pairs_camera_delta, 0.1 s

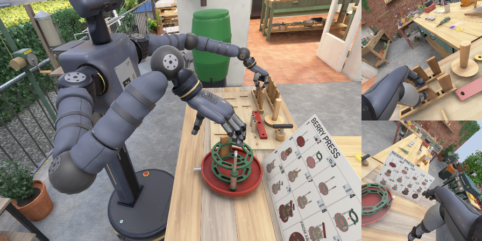R 94 34 542, 10 80 59, 96 9 -28, 96, tips 15 -12 123, 21 106 124, 4 106 125, -13 107 122, -28 104 102. L 468 -193 1216, 8 89 45, -99 2 14, 5, tips 15 -34 124, 24 -54 126, 7 -55 125, -10 -41 59, -21 -40 54. Base. Camera 745, -10 -80 -59

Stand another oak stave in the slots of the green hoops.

R: position x=+0 y=+0 z=+0 | L: position x=-2 y=-12 z=-9 grip=-5 thumb thumb_x=+2 thumb_y=-16 thumb_z=-5 index index_x=-2 index_y=+8 index_z=-3 middle middle_x=-1 middle_y=+8 middle_z=-3 ring ring_x=+0 ring_y=-1 ring_z=-2 little little_x=+0 little_y=-1 little_z=-1 | base forward=+0 left=+0 turn_left=+0.0
